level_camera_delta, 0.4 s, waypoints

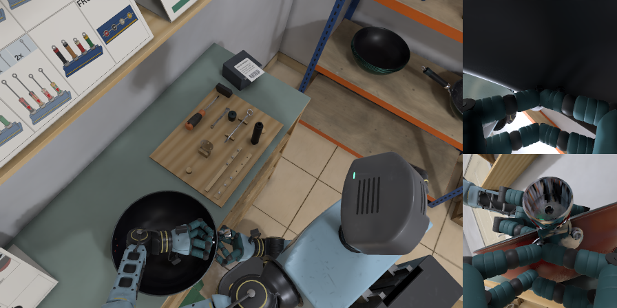R 31 1028 218, -95 -32 -5, -15 32 94, 0, tips 19 -5 108, 19 8 109, -19 0 108, -19 -9 120. L 39 994 238, 96 22 16, -25 51 82, 0, tips 19 7 109, 19 -7 109, -19 -5 107, -19 4 107. Base. Camera 1090, 8 88 46, 100 -9 0

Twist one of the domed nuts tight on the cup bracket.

R499500500500500500500t500501500i500498499m500498499r500502499 L502499497522511502500t500483482i500524470m500521474r500479475 B500500500
